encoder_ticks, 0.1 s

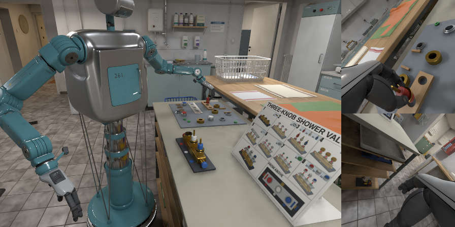R joints -28 48 10 102 45 -36 5, 331 -461 798, 0 0 -100, 100 0 0, 96, tips 15 -12 123, 21 106 124, 4 106 125. L joints -33 50 48 71 76 -49 -26, 236 727 881, 0 0 -100, -91 -42 0, 16, tips 15 -30 124, 24 -62 126, 6 -62 125. Torso joints 377. Base. Camera 915 -680 1337, -56 75 -36, 80 60 1
1729,2592,2159,3212,2557,1638,2101,96,15,-12,123,21,106,124,4,106,125,1678,2622,2590,2853,2908,1491,1749,16,15,-30,124,24,-62,126,6,-62,125,377,0,0,2048

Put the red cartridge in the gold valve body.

1730,2592,2159,3212,2557,1638,2100,96,15,-12,123,21,106,124,4,106,125,1646,2613,2597,2962,2883,1468,1802,2,16,-45,120,23,-55,124,6,-55,123,376,0,0,2048
